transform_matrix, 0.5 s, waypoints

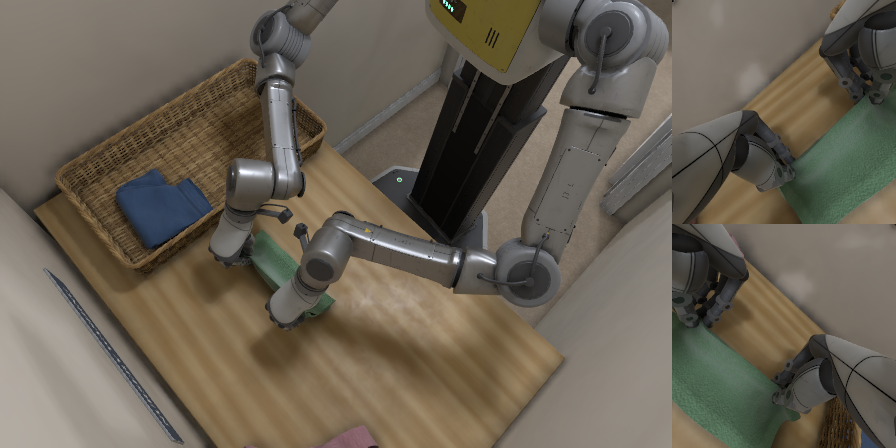R 659 -3 59, -20 -5 -98, 95 24 -21, 0, tips 17 40 135, 29 53 135, 6 56 137, -11 51 131. L 638 157 59, -21 0 -98, -98 0 21, 0, tips 17 -40 134, 25 -57 136, 5 -57 136, -11 -51 131. Base. Camera 809 440 1089, -31 -34 -89, -80 60 6
right matrix: -0.247 0.947 -0.204 0.659 0.969 0.241 -0.055 -0.003 -0.003 -0.211 -0.977 0.059; gripper: 0.000; thumb: 0.017 0.040 0.135; index: 0.029 0.053 0.135; middle: 0.006 0.056 0.137; ring: -0.011 0.051 0.131
left matrix: 0.006 -0.977 -0.211 0.638 -1.000 -0.005 -0.004 0.157 0.003 0.211 -0.977 0.059; gripper: 0.000; thumb: 0.017 -0.040 0.134; index: 0.025 -0.057 0.136; middle: 0.005 -0.057 0.136; ring: -0.011 -0.051 0.131
base: 0.000 0.000 0.000

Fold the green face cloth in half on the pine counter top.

right matrix: -0.247 0.948 -0.200 0.677 0.969 0.241 -0.054 -0.001 -0.003 -0.207 -0.978 0.042; thumb: 0.021 0.071 0.122; index: 0.021 0.039 0.129; middle: 0.006 0.047 0.131; ring: -0.011 0.052 0.131
left matrix: 0.005 -0.978 -0.208 0.657 -1.000 -0.005 -0.004 0.160 0.003 0.208 -0.978 0.042; thumb: 0.020 -0.067 0.123; index: 0.021 -0.042 0.130; middle: 0.005 -0.047 0.131; ring: -0.011 -0.052 0.131
